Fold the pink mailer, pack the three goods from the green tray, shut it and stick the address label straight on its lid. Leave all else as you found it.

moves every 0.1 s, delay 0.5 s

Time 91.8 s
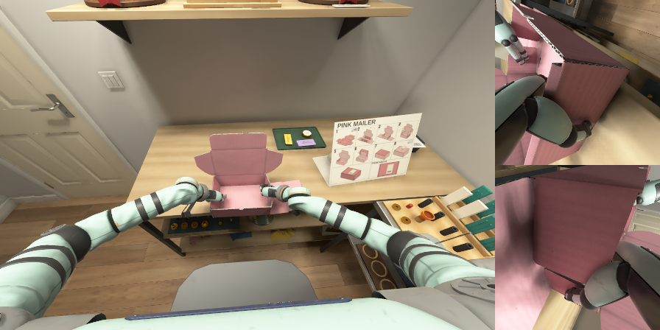C550 R522659348505564577400509499000t509531604i517542605m503544604e597608273 L462662335477588541403481487017t514468601i518437605m504438604e398599270 E496549

L501499501500500500500
L500499501501501497500
L499500501501502495500
L499499501501503494500t502480491i500521492m500511497
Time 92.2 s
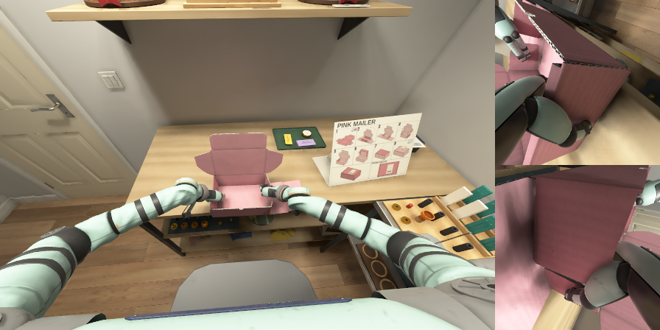C550 R521659348505563577400509499000t509531604i517542605m503544604e597608273 L462662335477588540403482485012t514467602i518443604m504443604e398600269 E496549

L499499501501503493500
L499499500500503493500i500521491
L499499500500503493500
L499499500500503493500t503479491i498521491m500510496
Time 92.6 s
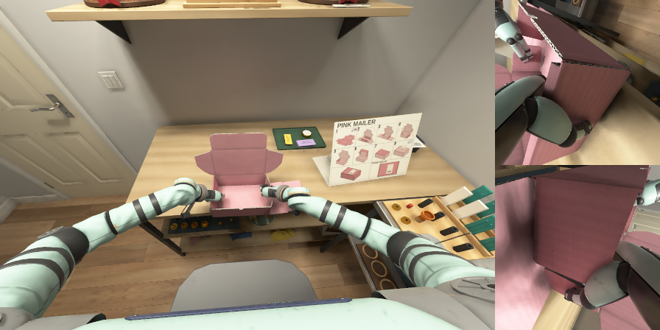C550 R521659348505564577400509499000t509531604i517542605m503544604e597608273 L462662335481589541402485487011t513468602i517445604m504444604e397599269 E496549

L499499500501503495500
Li495521490m500510496
L500499500
hold
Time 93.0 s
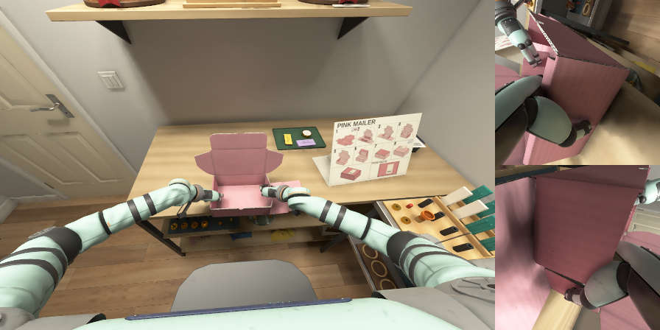C550 R521659348505564577400509499000t509531604i517542605m503544604e597608273 L462662335492590542400496491008t513467602i519447604m504447605e394598268 E496549

L500499501500500499500t502480491i499519491
Lt502485494i501513495m500505498
hold
L500500500500500500500t502488496i501511496
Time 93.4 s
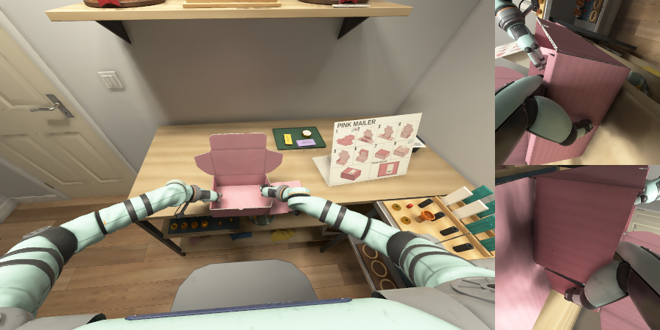C550 R521659348505564577400509499000t509531604i517542604m503544604e597608273 L461662335499590544400501494004t514467602i520451604m504450604e393596267 E496549

L500503500500500501500t501492497i499508497m500504498
L500506500t501493498i499507498m500503499
L500508500500500501500t501492498
L500510500t502490497
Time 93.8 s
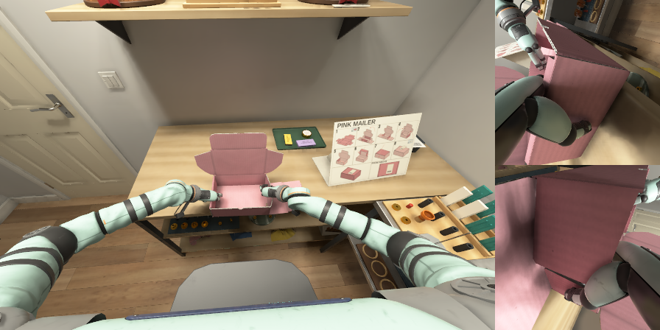C550 R521659348505563577400509499000t509531604i517542604m503544604e597608273 L461662335499590543400502494004t513467603i517451604m504450604e393596268 E496549

L499512500500499501500t502488496i499507497m500504499
L499514501500499502500
L499517501i500507498m500502499
L498517501i500506499
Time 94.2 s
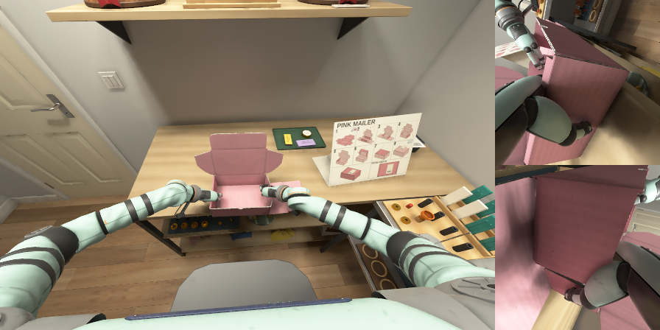C550 R521659349505563577400509499000t509531604i517542604m503544604e597608273 L462663336499590543400501494005t512469603i518451604m503450604e393597268 E496549

Lt503488496
hold
hold
L498513501i500505498
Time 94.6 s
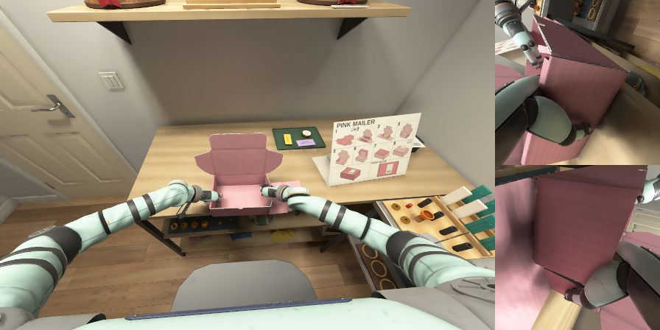C550 R521659349505563577400509499000t509531604i517542605m503544604e596608274 L462664336496590542400500492005t511470604i517453603m503452604e394597269 E496549

L498510501m500501500
L498506501
L498502501
L498500501
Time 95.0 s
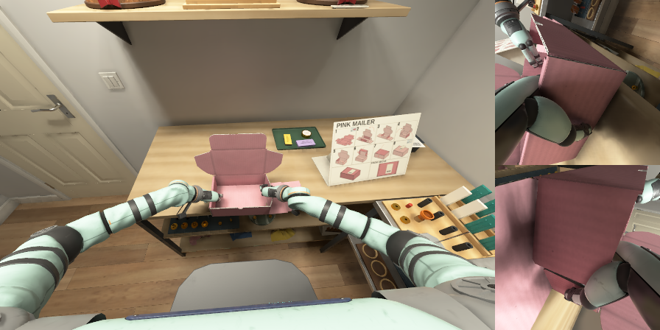C550 R521659349505563577400509499000t509531604i517542605m503544604e596608274 L462664336496591542400499492005t511470604i517453604m503452604e394598269 E496549

L499502501
L499505500
L499508500
L499511500
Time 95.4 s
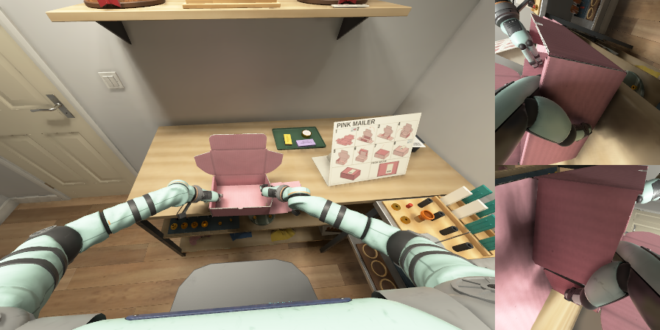C550 R521659349505564577400509499000t509531604i517542605m503544604e597608274 L461664336496591542400499492005t511470604i518452604m503451604e394597269 E496549

L498513500
L498515501
L498516501
hold
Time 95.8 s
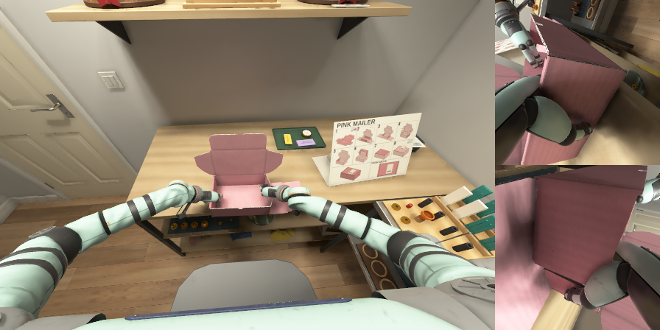C550 R521659349505564577400509499000t509531604i517542605m503544604e597608274 L462664336496590543400499492005t512469604i518452604m503451604e394597268 E496549

hold
hold
Rt503510497i500495498
Rt501503499i500498499m500499500 L497515501502501500500
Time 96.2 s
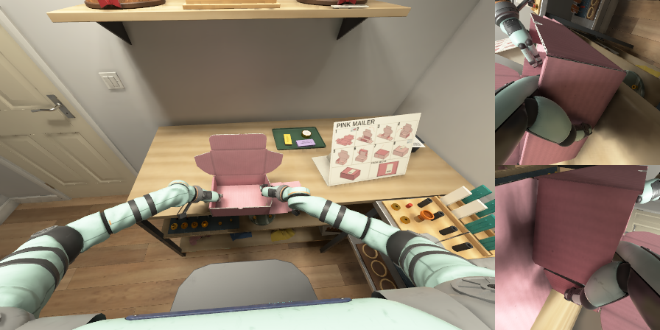C550 R521659349505563577400509499000t509531604i517542605m503544604e596608274 L462665336496591542400499492005t511470604i518453604m503452604e394598269 E496549

Rt500499500i500501500m500501500
Rt500499500i500502500m500502500
Rt501499500i500503500m500503500
R499504502501500500500t501498500i500503500m500503500
Rt502495500i500508501m500506501
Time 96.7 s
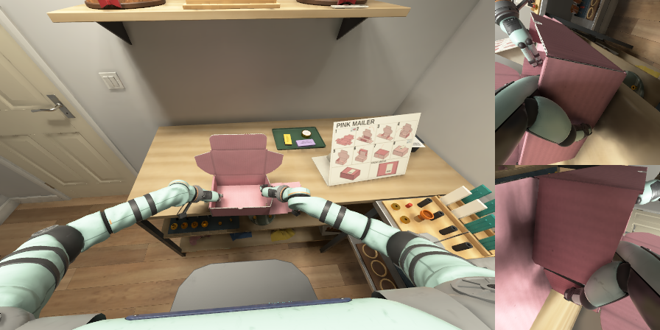C549 R521659349505563577400509499000t509531604i517542605m503544604e596608274 L462665336496591541400499492005t510470604i518453604m503452604e394598270 E496549

Rt503491500i500511501m500509501
Rt504491500i501510501m500508501
Rt504493500
Rt504496500
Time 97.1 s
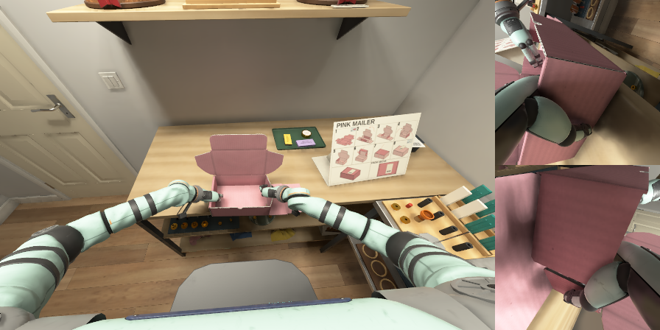C550 R521660349505563577400509499004t508528604i517544604m503546604e596608274 L462665336495591541400499492005t510470604i518453604m503452604e394598269 E496549

hold
R500501502i500501500m500501501
R501493500499500500500t502500500m500501500 L497514501
R502484497496500500500t501499500i500502500m500502500 L497513501
